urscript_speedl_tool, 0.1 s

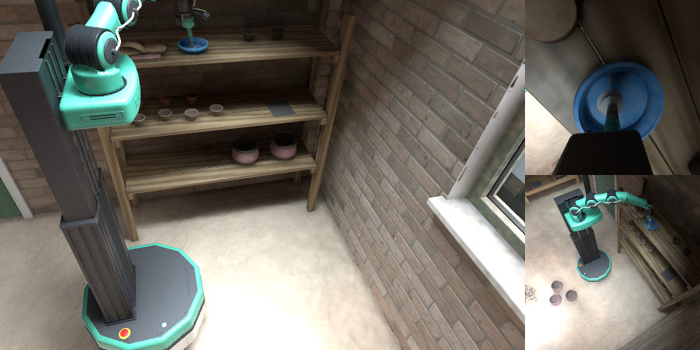R -276 706 1595, 4 97 22, 20 -22 95, 0. Camera 1847, 4 67 74, 100 -5 0

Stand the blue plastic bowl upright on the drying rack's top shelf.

speedl(in_tool([0.000, 0.011, 0.013, 0.00, 0.00, 0.00]), a=5)
rq_move(0)
